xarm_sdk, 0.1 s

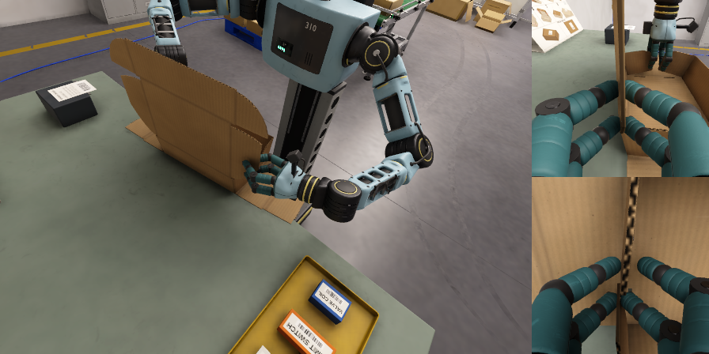R 454 -163 846, 0 0 -100, -16 99 0, 13, tips 19 -7 131, 19 22 130, -19 7 132, -19 -9 132. L 507 173 957, 18 -96 -19, -98 -19 1, 0, tips 18 6 130, 19 -7 130, -19 -6 130, -19 8 129. Base. Camera 833 415 1404, -56 -33 -76, -64 76 13
right.set_servo_cartesian([453.9, -162.6, 845.9, -179.9, 0.0, -170.6])
right.set_gripper_position(97)
right.move_thumb(18.8, -6.8, 130.8)
right.move_index(18.6, 22.1, 130.4)
right.move_middle(-18.6, 7.1, 131.8)
right.move_ring(-18.6, -9.0, 131.5)
left.set_servo_cartesian([507.5, 172.6, 956.5, 177.4, -78.9, -76.6])
left.set_gripper_position(0)
left.move_thumb(18.5, 6.3, 130.5)
left.move_index(18.6, -7.0, 130.0)
left.move_middle(-18.6, -5.6, 130.3)
left.move_ring(-18.6, 8.3, 129.4)
base.move(0.0, 0.0, 0.0)

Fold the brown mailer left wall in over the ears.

right.set_servo_cartesian([454.1, -162.7, 845.7, -179.8, 0.0, -170.5])
right.set_gripper_position(0)
right.move_thumb(18.8, 7.1, 123.8)
right.move_index(18.6, 0.1, 122.4)
right.move_middle(-18.6, -14.9, 118.8)
right.move_ring(-18.6, 13.1, 119.5)
left.set_servo_cartesian([507.4, 172.3, 956.0, 178.8, -78.2, -78.2])
left.move_thumb(17.4, -4.7, 125.3)
left.move_index(19.6, 10.2, 121.8)
left.move_middle(-16.6, 8.8, 123.0)
left.move_ring(-18.6, -14.5, 113.7)
